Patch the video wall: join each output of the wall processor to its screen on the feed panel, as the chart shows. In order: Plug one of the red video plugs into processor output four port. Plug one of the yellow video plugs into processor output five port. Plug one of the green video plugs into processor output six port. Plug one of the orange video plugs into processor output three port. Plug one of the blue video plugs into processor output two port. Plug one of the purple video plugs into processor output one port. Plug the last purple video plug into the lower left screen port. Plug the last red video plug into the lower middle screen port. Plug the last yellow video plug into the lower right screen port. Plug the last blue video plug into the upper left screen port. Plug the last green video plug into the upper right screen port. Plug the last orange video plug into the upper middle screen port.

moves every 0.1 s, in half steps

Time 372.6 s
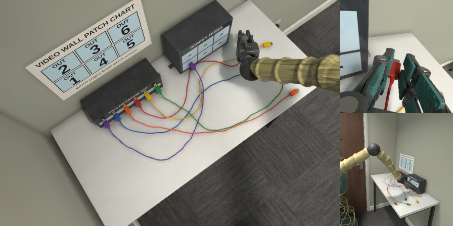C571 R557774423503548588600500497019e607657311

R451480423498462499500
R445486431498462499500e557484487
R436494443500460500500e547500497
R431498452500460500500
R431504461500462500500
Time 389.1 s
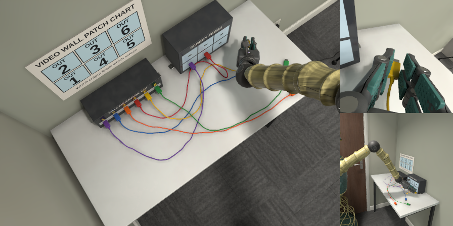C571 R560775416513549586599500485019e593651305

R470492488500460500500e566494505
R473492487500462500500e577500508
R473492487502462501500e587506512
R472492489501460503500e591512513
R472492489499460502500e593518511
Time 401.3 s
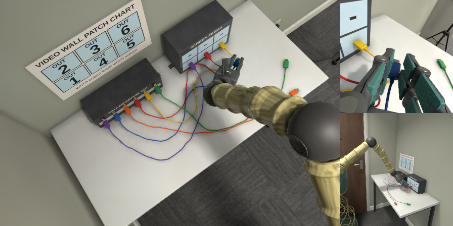C571 R546768391542549576588499452019e561643287

R458484493500462500500e506474475
R458482495500464500500
R458482495499464502500
R458484493499462502500
R458484493502462501500
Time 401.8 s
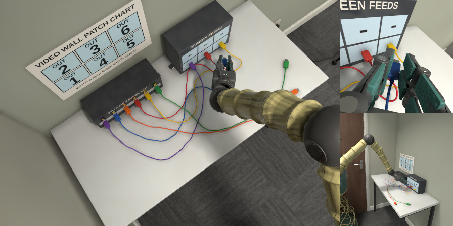C571 R533763389510549587599500488019e566636282

R458484495502462501500
R458484495500462500500
R458484493499462502500e563490519
R458482493499462502500
R458482495500462500500
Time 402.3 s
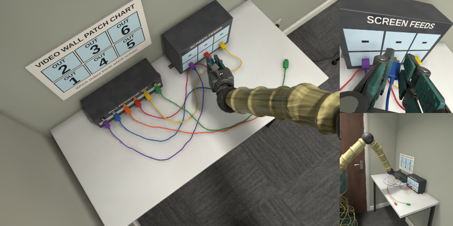C571 R521759387480549585597500523019e580633286

R459486497500462500500
R461492498499464502500
R463500503501468503500e567526541
R466508508502472501500e554534541
R470516513500476500500e547538543
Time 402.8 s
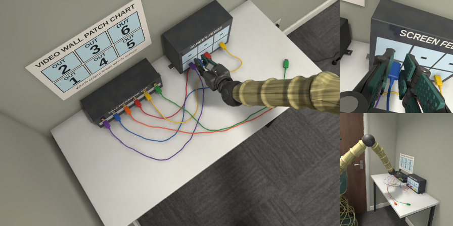C571 R510759387456549575586500551019e597638295

R479518514499482502500
R486514512501488503500
R491510508502494501500
R495504503
hold
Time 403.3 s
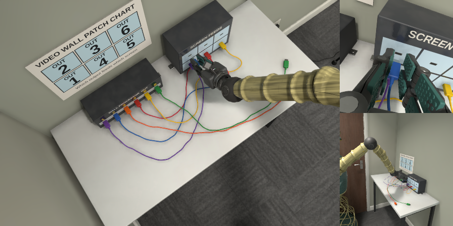C571 R508762389450548572582500557019e603644301

hold
hold
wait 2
R499498504
R496500507
R495500509498498499500
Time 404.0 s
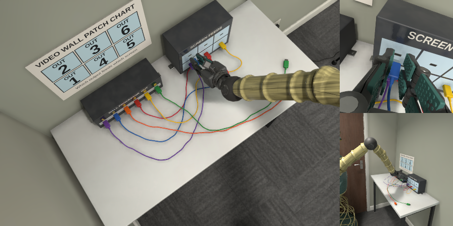C571 R507762390450549572582500557019e602644302

R492498510
R495496509
R496498507
R496498507
R495498509
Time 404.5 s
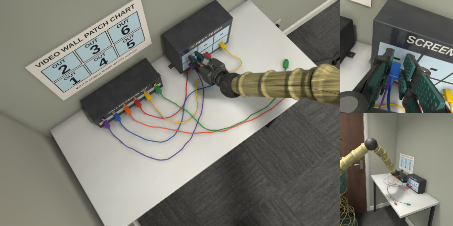C571 R506762393449549571582500558019e602645302

R493500508
R494500506
R494500506
R493500508
R490500511503500503500
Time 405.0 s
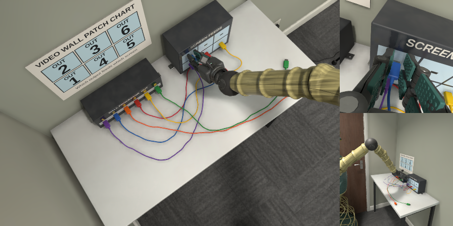C571 R505761394450549571582500558019e601646303

R488502517505500504500
R487502519505500504500
R488500517505500504500
hold
hold
R495500509504500501500e494502500
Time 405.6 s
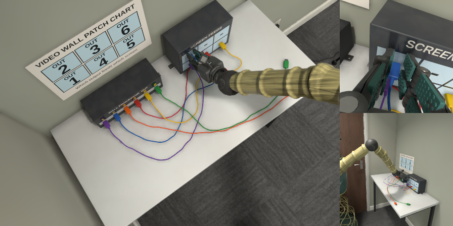C571 R504762395449549571582501558019e601648304

R500498500501500498500e492492493
R501498498e497496497
hold
hold
R498498499499500502512
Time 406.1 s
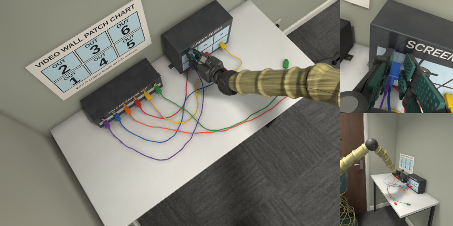C571 R504762395450549571582500558019e600646303

hold
hold
R501498496
R504492493
R508486490500502500500
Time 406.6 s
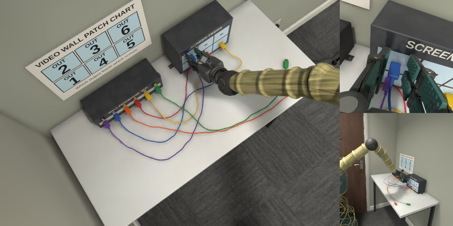C571 R504761395449549571582501558031e601646303

R514478483500504500500
R523472476500506500515
R539474477498510499500
R558482483496516499500e500458462
R578498494496520499500e500466468
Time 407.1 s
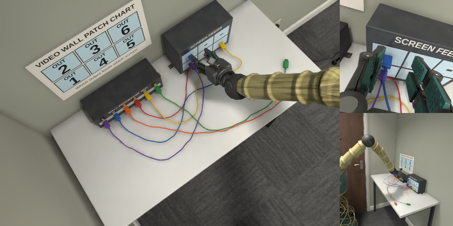C571 R514755390455550574586501551046e603637295

R592512501497524497500
R603520508496526499500
R606524511496528499500e541502503
R608526510496528499500
R610528511496528499500
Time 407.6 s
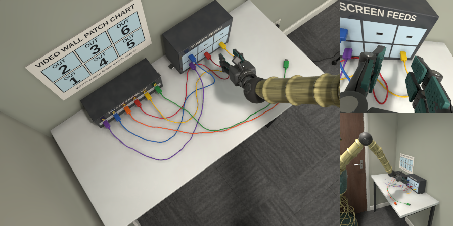C571 R541760391474553581596502529046e611635293

R606526510496528499500e511496497
R606526509496528499500
R606526510494528498500
R610526511494530498500e503500499
R608524510496528499500
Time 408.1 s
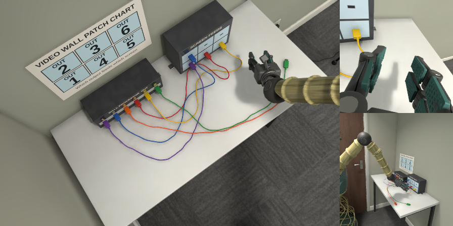C571 R571767394496556583600502504046e616635293

R604524509497528497500e503504503
R600526510496528499500e498506508
R590528508496524499500e499510510
R574528505497520497500
R554526503499516497500
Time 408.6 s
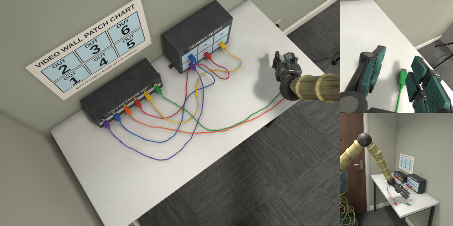C571 R596775396515559579598501481046e618637296

R532520500498510499500
R515514499500506500500
R507506498
hold
hold
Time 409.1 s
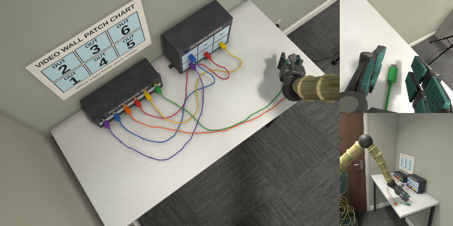C571 R601778396519559578597500476046e619640298

R500504500503498499488
R500510500504498499500
R502520501507496498500e537528521
R504528501511494497500e560544530
R506532502511496497500e549546531
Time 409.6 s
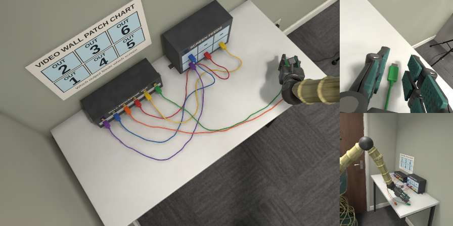C571 R602782396518554582598500479034e626645302

R503530503509496497500
R499522504
R499516502
R500510500e514516509
R501506498e523514506
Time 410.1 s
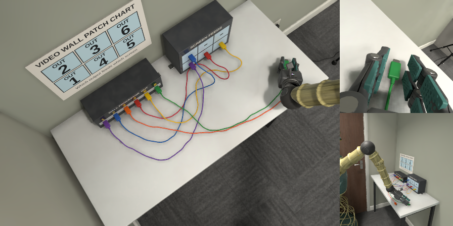C571 R602788397517551585598499480034e631652307

Re518508502
R500500500500500500466
hold
hold
hold
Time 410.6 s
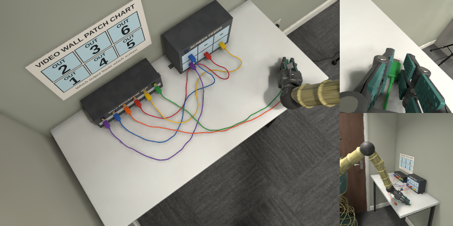C571 R602788397517551585598499480019e633653307

hold
hold
R498494499
R496486499500498500500
R494474500
R487466500500496500500
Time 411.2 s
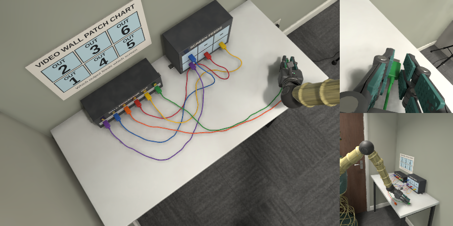C571 R602786397516551585598499481019e633652305

R473458504500490500500e499472479
R460452508502484501500e499472479
R444452511502478501500
R428454514502472501500
R417458517500466500500
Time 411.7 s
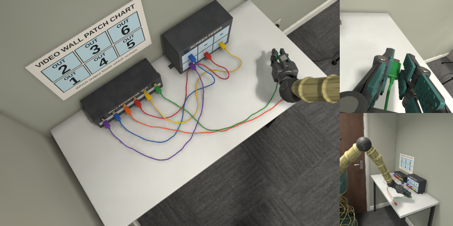C571 R587773401499550587600500501019e634645300

R410460517500464500500e511494493
R406460516502464501500e511500497
R405460515502462501500e516506501
R408460516502462501500e520510502
R410460517501462503500e523516507
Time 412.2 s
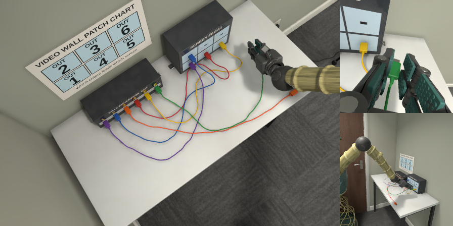C571 R562763405470549582594500534019e635645300

R412466518501464503500e523524514
R420474518502468501500e521530519
R435488519502474501500e518536523
R450500519500480500500e515540526
R465512518499488502500e510540527
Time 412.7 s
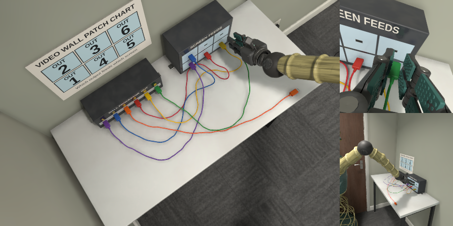C571 R545759410453549573584500555019e638652304

R475516517501492503500
R484514511
R492508506500498500500
R496502501
R498500499
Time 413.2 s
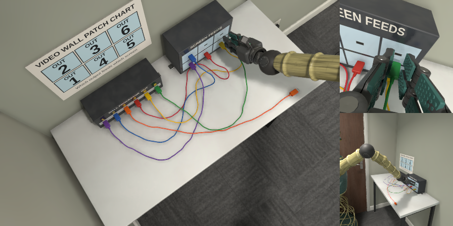C571 R541762413449549571582500558019e638657308

hold
hold
hold
R497498503500498500500
R496498507
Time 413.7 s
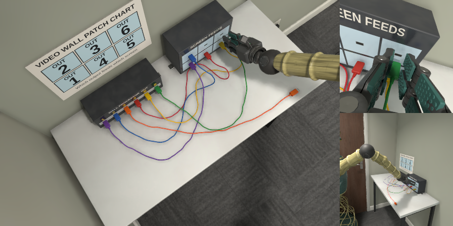C571 R540762414449549571581500558019e639658308

R494498511
R492498510500498500500
R493498508
R494498506
R494496506
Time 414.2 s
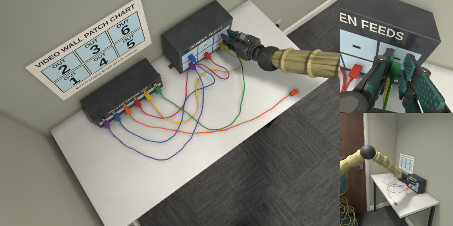C571 R539762416448549570581500559019e638659310

R494498506
R494498506
R493498508
R490498511504500501500
R489498515505500504500
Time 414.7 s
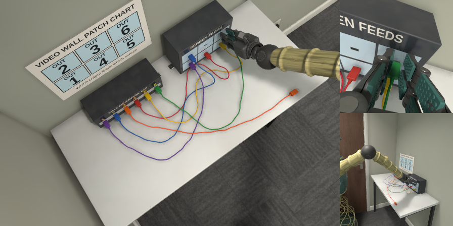C571 R538762418448549570581500559019e636660310

R488500517507500504500
R488500517507502504500
hold
R489498515
R496498507502500501500
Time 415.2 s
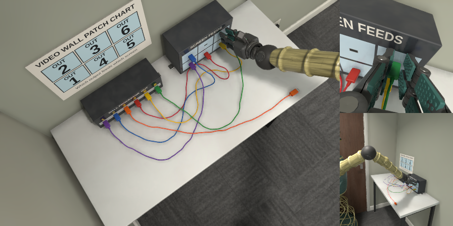C571 R538762418448548571581500559019e636661311

R501496498500500500500
R501496496500500500500
hold
hold
R499498497500500500512
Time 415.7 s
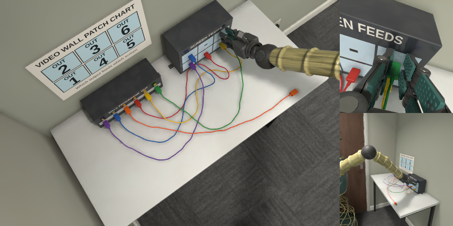C571 R537762418449549570581500559019e635660310

R498498499
R499496497
R501496496
R504492493
R508486488500502500500
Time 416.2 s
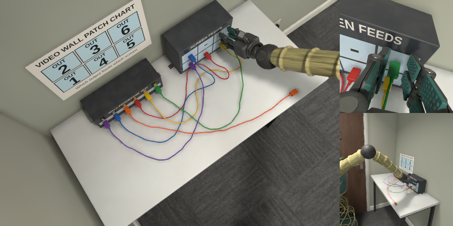C571 R538761417449549570581500559031e636659310

R513476481500506500500
R515470473500510500515e483450469
R523474468498518499500e468440462
R533480464498524499500e459436459
R540492462497528501500e448438460
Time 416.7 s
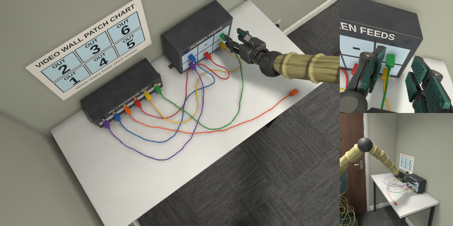C571 R545754409460550577589501546046e631646302

R544504462497534501500e437444462
R546514462496538499500e427452466
R548518463496538499500e424458469
R548518463496538499500e421466470
R550518462496540499500e423472473
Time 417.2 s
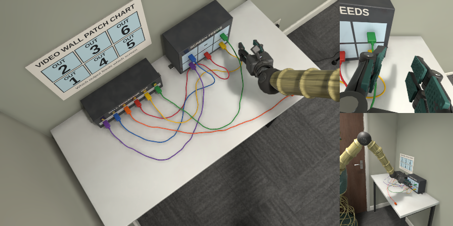C571 R557758400484551584598503517046e615634293

R548520461496540501500e424476475
R548520461496540501500e425482478
R548520461496540499500e429488479
R548520461496538499500e433492480
R548520461496538499500
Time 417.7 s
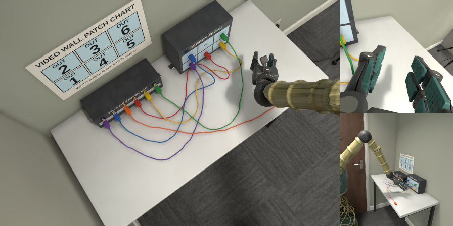C571 R572763389517554582598503478046e598630287

R548520461496540501500
R548520461496540501500
R548520461496540499500
R547520461496540499500
R547520461496540501500e472508501
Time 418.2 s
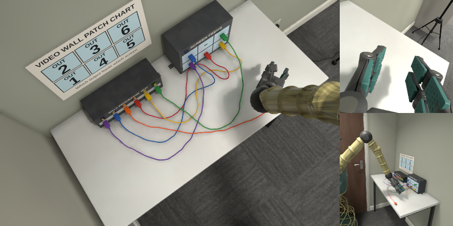C571 R585768378544557569583502445046e588630285

R549520459496538501500
R548520461496538501500
R546522462498538499500
R543526464498536499500
R536528468496530499500
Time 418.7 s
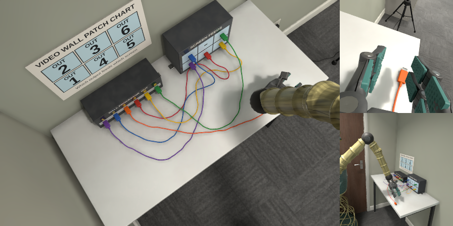C571 R598774368564558550561501421046e586633288

R530526474496524501500
R521520482497516501500
R512514489500510500500
hold
R501500498
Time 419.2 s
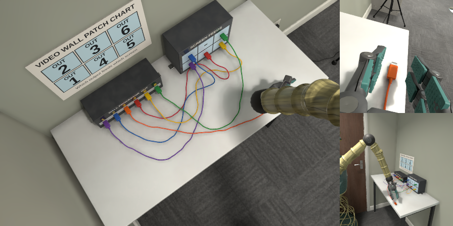C571 R602778365569559542552500415046e586636291

hold
hold
R500506500501500498488
R502512501502500494500
R504520501505500491500
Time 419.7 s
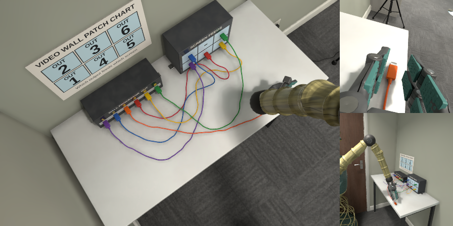C571 R602780365571557542552500414034e585638292

R506528502508498488500
R505530504508498488500
R505530504505500491500
R506524502
R504518501501500498500
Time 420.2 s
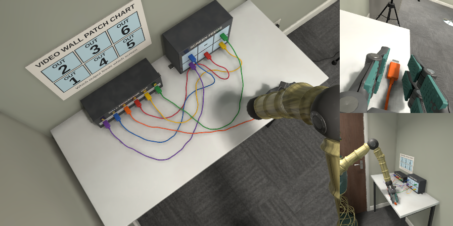C571 R604787366574549545552500415034e575646297

R500510500
R498506499
hold
R500506500500498500490
R500506500499498502490
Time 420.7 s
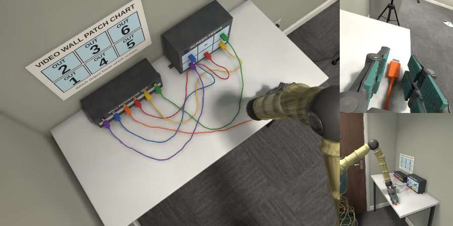C571 R604788366575548546553500415031e574648298

R500506500499500502490
R500506500499500502476
hold
hold
hold
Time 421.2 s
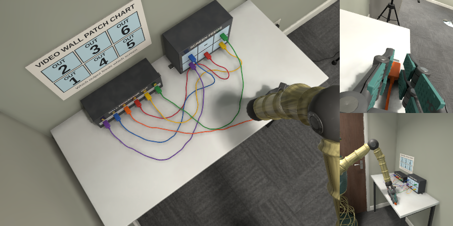C571 R604788365575548546552500415019e574648297

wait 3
R499500504
R497492503499498502500
R492478504500494500500
R488464504500490500500
R479456508500486500500
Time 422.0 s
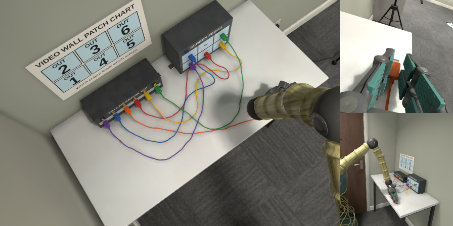C571 R603784367572549549556500417019e575644295

R469456511500480500500
R456460517500474500500
R446464522500470500500e487472468
R441468525500466500500
R437470526502464501500
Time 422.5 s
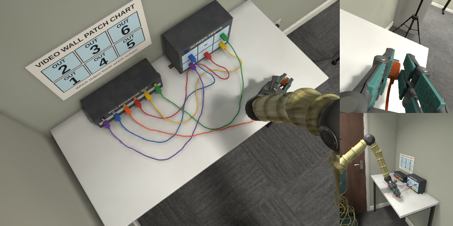C571 R590774372558549565575499434019e574636287

R437470526502462501500
R437470526500462500500
R435468525500462500500
R437470526500462500500
R437472526502462501500
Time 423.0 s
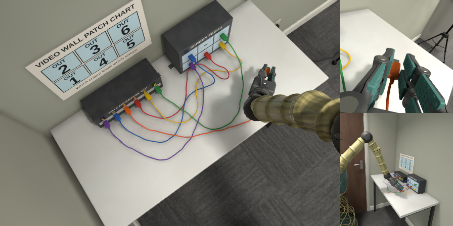C571 R573766379533549581593499463019e578630282

R437474526502462501500e573492515
R437478526500462500500e581496522
R439482526499462502500e571502521
R437484526499462502500e584512532
R435486525502462501500e591518538
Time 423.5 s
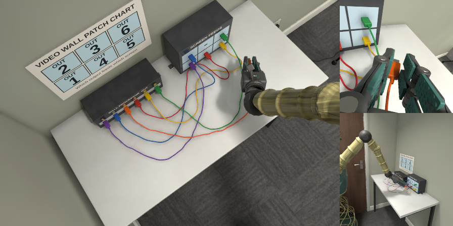C571 R557761385506549587600499493019e595630286

R439488526502462501500
R439488526499462502500
R436488523499462502500
R438486524502462501500
R441492525502464501500
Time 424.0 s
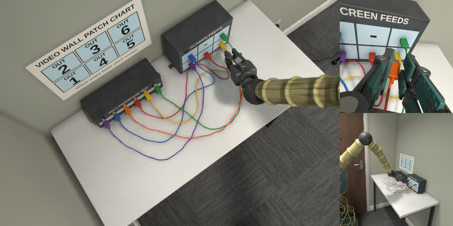C571 R538757393473549583595499531019e610635294

R445498526499466502500e546536532
R452504524499470502500e539542536
R461512523500476500500e536546537
R472518522500484500500e531546535
R479522518499488502500e524542531
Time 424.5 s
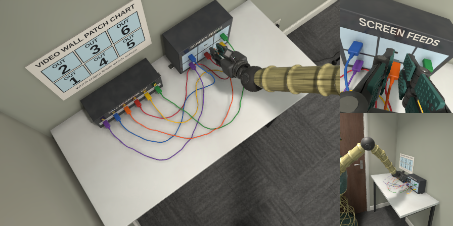C571 R526759399454549574585500553019e619645303

R487514515501492503500
R491510508502494501500
hold
hold
hold
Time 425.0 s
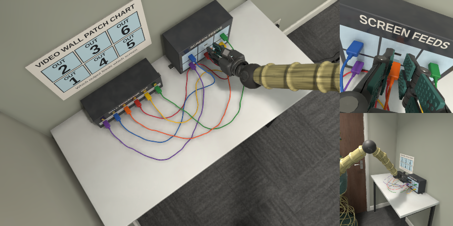C571 R524762401450548572582500557019e621650306

R497498503498500499500
R495498509
R492498510
R492498510
R495498509
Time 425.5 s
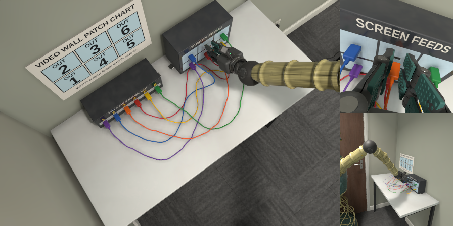C571 R523762404450549572582500557019e620651306

R496498507
R494498506
R494498506
R494498506
R493500508
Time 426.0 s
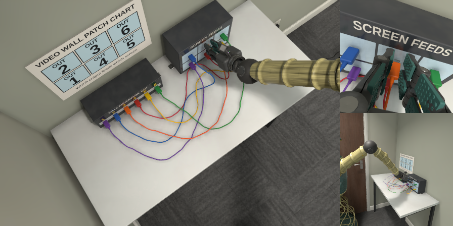C571 R522762405451550571582500557019e618651307

R489500513501502503500
R488500517505502504500
R485500520507500504500
R484502522507500504500
hold
